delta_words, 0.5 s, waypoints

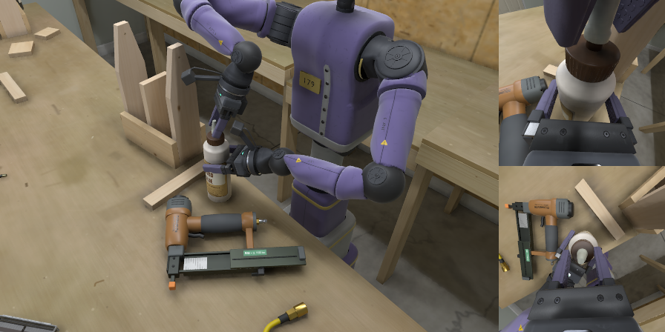R -79 526 743, -40 91 -10, -24 0 97, 36. L -83 620 744, -88 27 39, 41 0 91, 68. Camera 745, 0 65 76, 100 0 0

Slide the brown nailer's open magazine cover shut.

R right 9 up 26 away 2 tipaway 0 L right 41 down 2 near 18
